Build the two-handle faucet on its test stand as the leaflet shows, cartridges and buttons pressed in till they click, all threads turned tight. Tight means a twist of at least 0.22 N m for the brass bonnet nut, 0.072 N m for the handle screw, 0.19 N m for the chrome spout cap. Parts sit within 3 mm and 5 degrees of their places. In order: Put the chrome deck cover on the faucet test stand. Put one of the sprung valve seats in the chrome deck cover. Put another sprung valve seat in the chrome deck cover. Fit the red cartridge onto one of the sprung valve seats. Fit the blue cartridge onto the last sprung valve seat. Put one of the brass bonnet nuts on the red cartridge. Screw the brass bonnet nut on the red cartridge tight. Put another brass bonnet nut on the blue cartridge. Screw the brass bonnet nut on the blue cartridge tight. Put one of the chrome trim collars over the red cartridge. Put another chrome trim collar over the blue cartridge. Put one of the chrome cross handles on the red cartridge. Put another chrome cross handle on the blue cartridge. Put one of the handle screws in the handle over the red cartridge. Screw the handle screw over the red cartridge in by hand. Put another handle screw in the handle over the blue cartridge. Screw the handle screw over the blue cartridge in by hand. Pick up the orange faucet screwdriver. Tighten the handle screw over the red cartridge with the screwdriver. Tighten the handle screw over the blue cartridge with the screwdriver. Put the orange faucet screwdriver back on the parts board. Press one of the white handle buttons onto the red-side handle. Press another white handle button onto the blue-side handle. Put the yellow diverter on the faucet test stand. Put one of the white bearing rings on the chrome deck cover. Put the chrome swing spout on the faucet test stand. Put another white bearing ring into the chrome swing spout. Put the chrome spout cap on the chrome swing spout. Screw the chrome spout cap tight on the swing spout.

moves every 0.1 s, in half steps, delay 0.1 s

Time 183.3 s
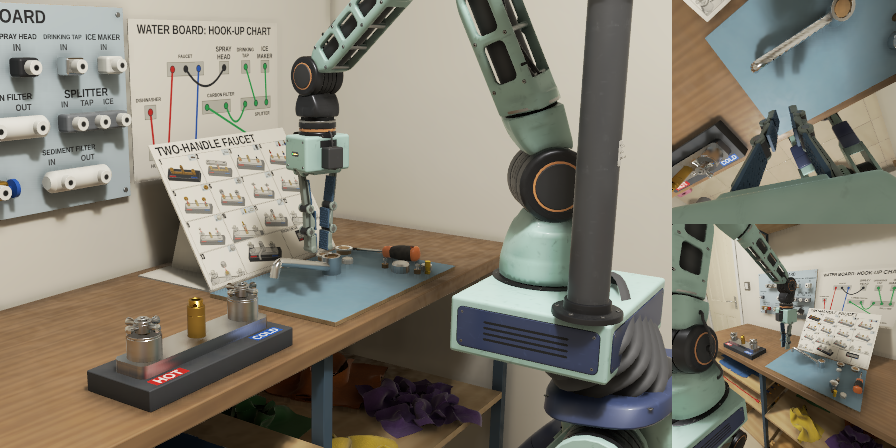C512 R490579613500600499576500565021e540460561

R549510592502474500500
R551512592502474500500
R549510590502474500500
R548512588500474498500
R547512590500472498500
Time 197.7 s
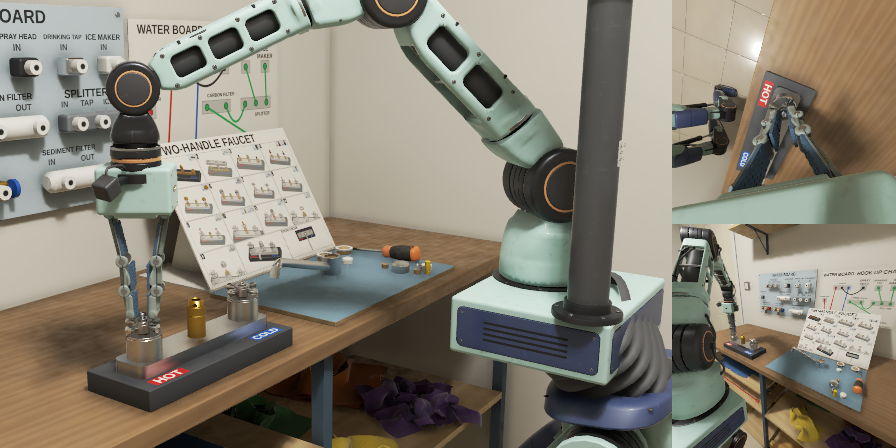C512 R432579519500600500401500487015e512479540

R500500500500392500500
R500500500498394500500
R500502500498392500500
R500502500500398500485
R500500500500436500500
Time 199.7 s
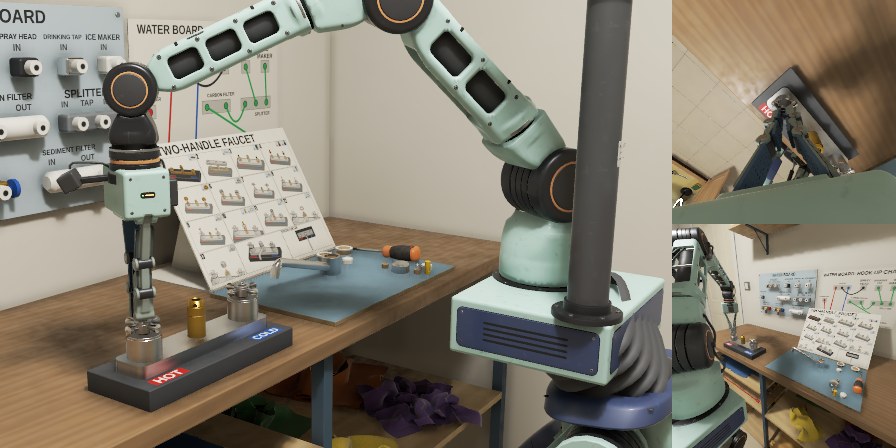C512 R432579519500600499459501591008e514480533

R504500503502606498500
R504500503500608498500
R504500501500610500500
R504500501502608498500
R504500501502606498500e504512466
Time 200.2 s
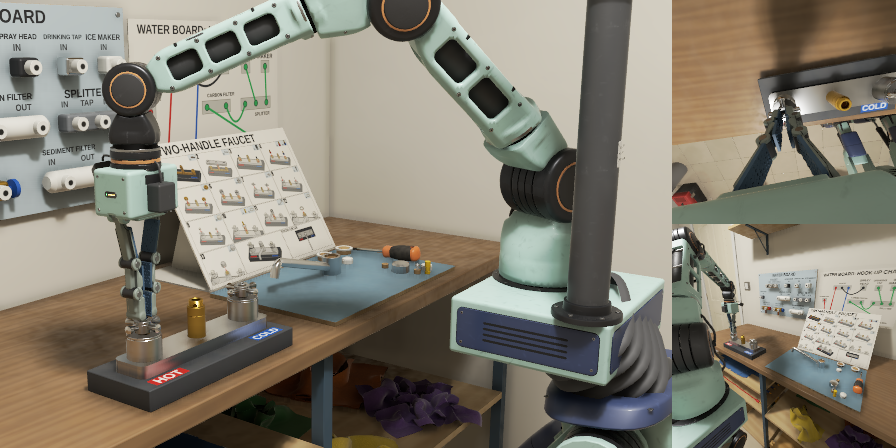C512 R432579519499600499556501583008e515481526

R504500501500608498500
R502500500500608500500
R502500500502608498500
R502500500502608498500
R502500500500606500500
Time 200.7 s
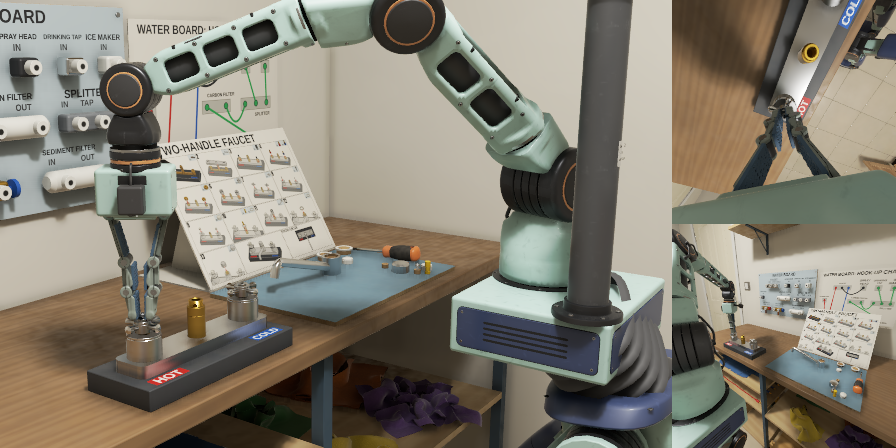C512 R432579519500600500600500495008e516484519

R502500500500606500500e505516470
R500500500502600500500
R500498500502564498500
hold
hold
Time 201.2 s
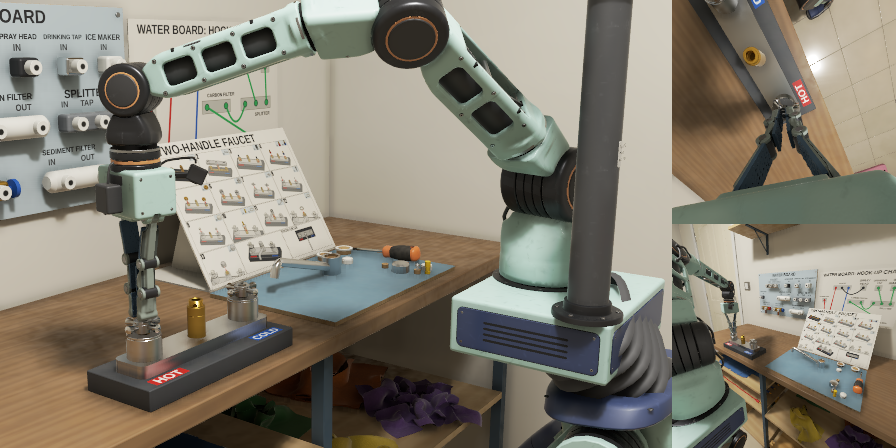C512 R432579519500600500568500426008e517488512

hold
hold
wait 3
R500496502500456500510
R500496502500410500506
R502496502500394500500
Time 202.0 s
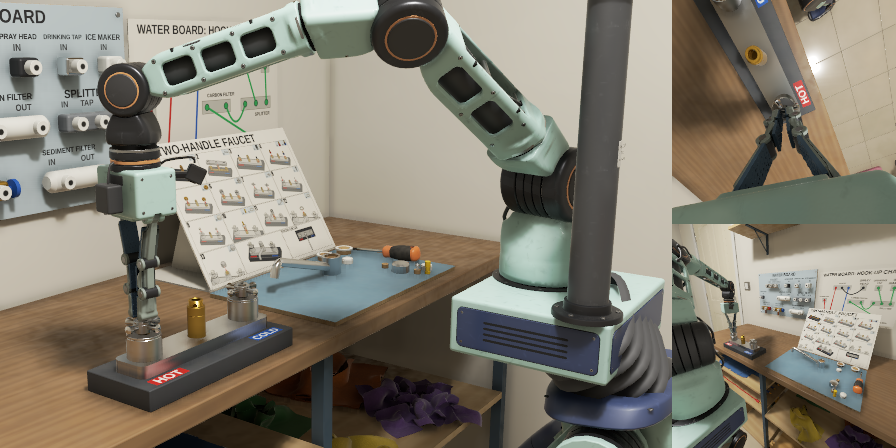C512 R432579519500600500577500436010e517487514

R500498498498390500500
R500500498498392500500e498488522
R500500500498392500500
R502502498500392500500
R500500500500392500500
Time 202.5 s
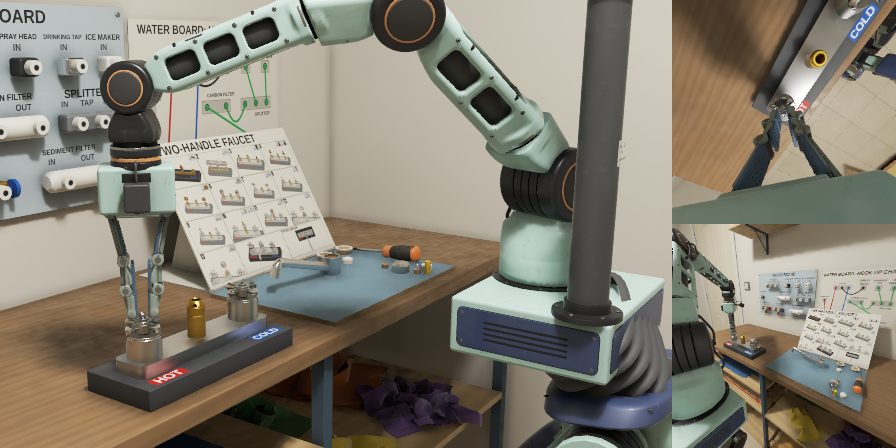C512 R432579519500600500595500531014e516483520

R500498500500394500500
R498500500498394500500
R500500500498392500500e494494521
R500500500500392500500
R502500498500390500500
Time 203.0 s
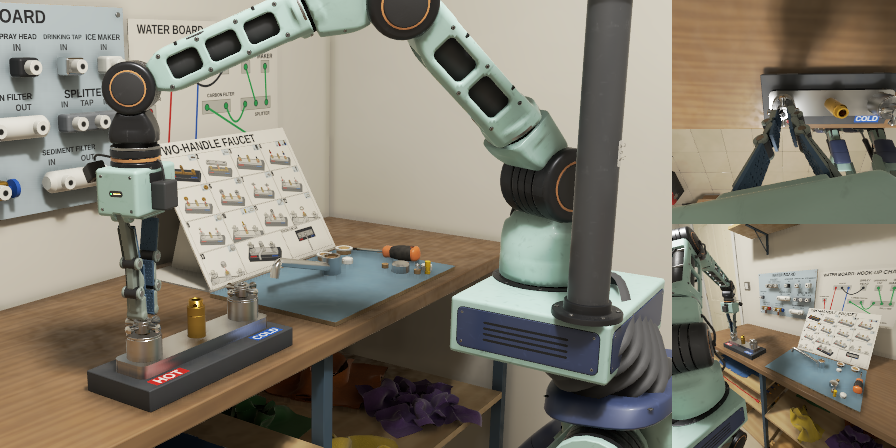C512 R432579520500600500524500597014e515481528

R500500502500392500500
R500500500498392500500
R500500498498392500500
R500498500500392500500
R500500500500394500500
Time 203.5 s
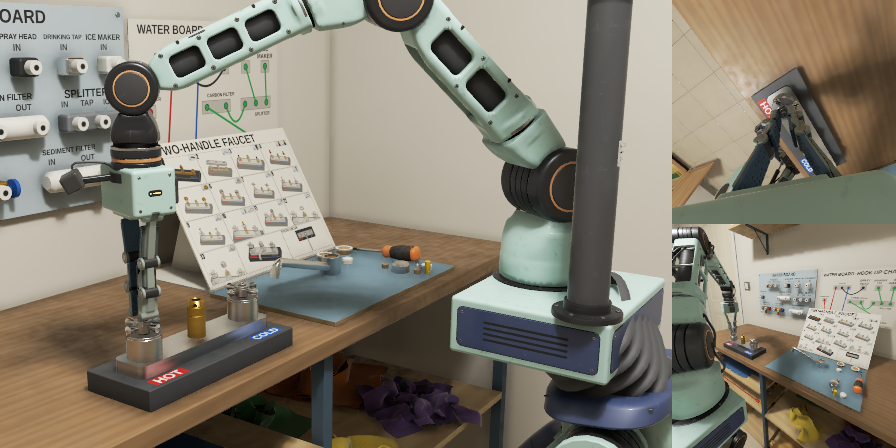C512 R432579519500600500429500570014e514479535

R500500500500392500500e495500519
R500500500500390500500
R500500498500390500500
R500500502498394500500
R500500500498392500500
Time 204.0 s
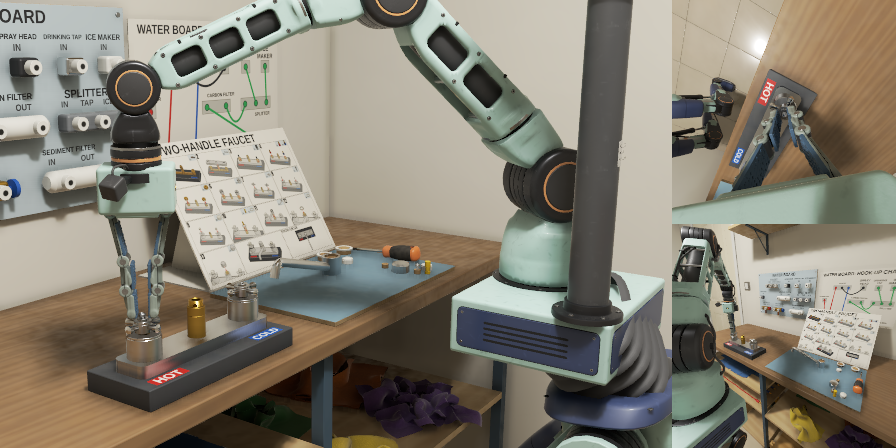C512 R432579519500600500403500476014e512479541

R500500500500394500500e495502519
R500502500500392500500
R500502500500400500486
R500500500498438500500
R500500498498488500500
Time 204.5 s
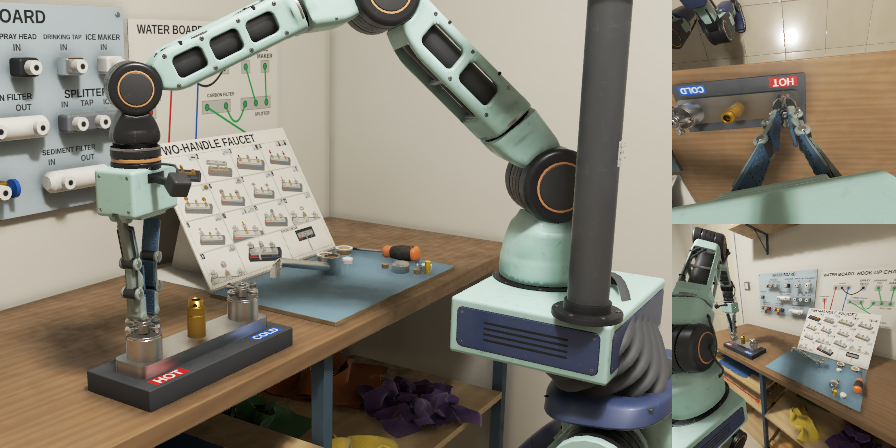C512 R432579519500600500467500405012e510480548

R500500502500544500500
R500500502502586500500
R500500502502606500500
R502500502500608500500e509496469
R502500502500608500500
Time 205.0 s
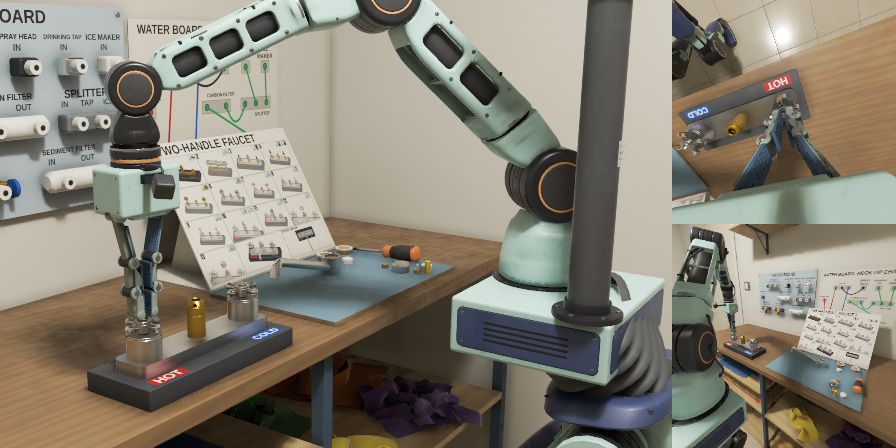C512 R432579519500600500430500429008e511480545

R502500502502608498500
R502500502502608498500
R502500502502608498500
R502500502502608498500
R501500504502608498500
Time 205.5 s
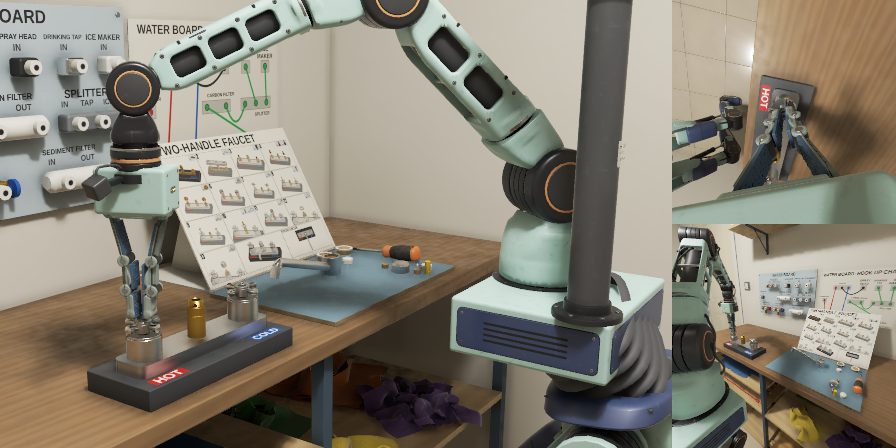C512 R432579519500600499403500523008e513479538

R501500504502608498500
R504500503502608500500e508502469
R504500503502608500500
R504500503500608498500
R504500503500608498500
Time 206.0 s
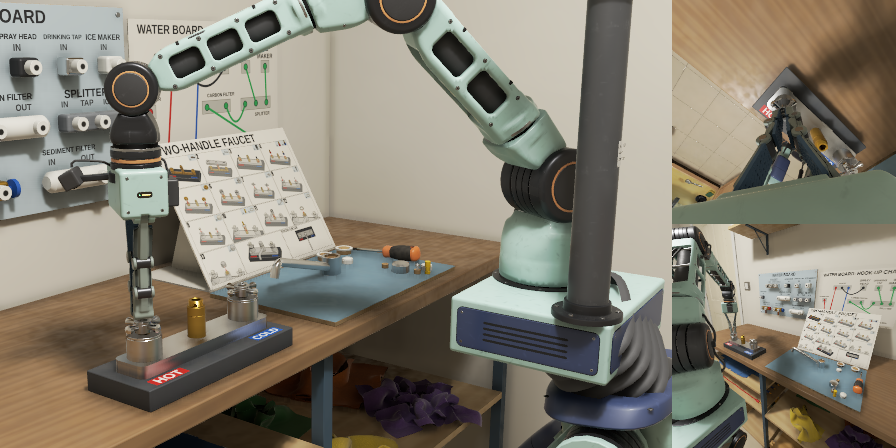C512 R432579519499600500468500595008e515480531

R504500503502606498500
R504500503502606498500
R504500503500608498500e504510468
R504500503500608498500
R502500502502608498500
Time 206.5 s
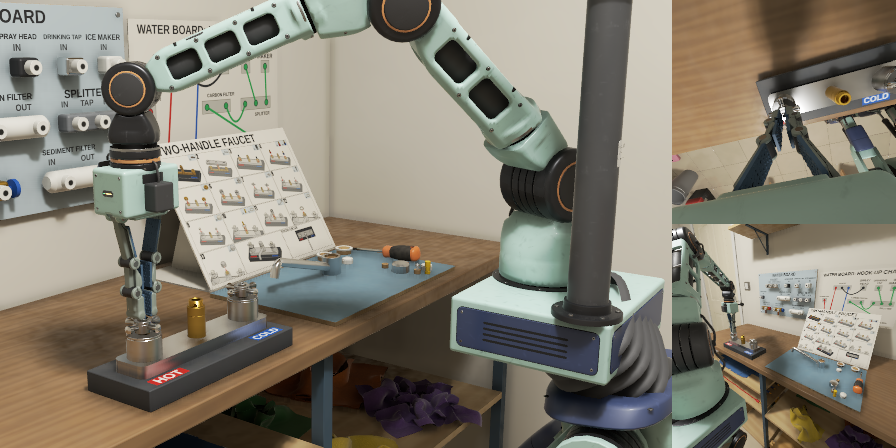C512 R432579519500600499564501577008e516482525

R502500502502608498500
R502500502502608500500
R502500502502608500500
R502500502502606498500e504518468
R502500502502608498500
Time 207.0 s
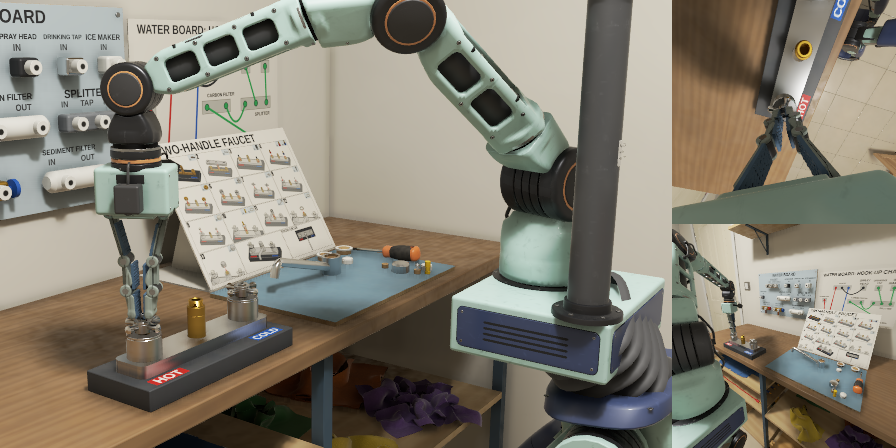C512 R432579519500600499599500485008e517485518

R502500502502600500500
R502498502502564500500
hold
hold
hold
